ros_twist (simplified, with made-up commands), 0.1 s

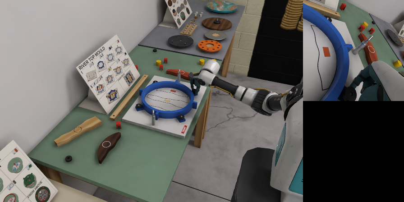R 479 -624 51, -1 0 -100, 71 -70 -1, 13, tips 15 27 125, 16 65 126, 7 45 69, -10 41 63, -21 40 56. Base. Camera 203 648 970, 31 -72 -61, -92 -39 -1

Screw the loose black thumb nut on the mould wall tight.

twist: {linear: {x: 0.000, y: 0.000, z: 0.000}, angular: {x: 0.00, y: 0.00, z: 0.00}}
gripper: {position: 0.017}
thumb: {thumb_x: -0.005, thumb_y: -0.030, thumb_z: 0.008}
index: {index_x: -0.008, index_y: 0.033, index_z: -0.001}
middle: {middle_x: 0.000, middle_y: 0.000, middle_z: 0.000}
ring: {ring_x: 0.000, ring_y: 0.000, ring_z: 0.000}
little: {little_x: 0.000, little_y: 0.000, little_z: 0.000}
cmd_vel: {linear: {x: 0.000, y: 0.000}, angular: {z: 0.00}}
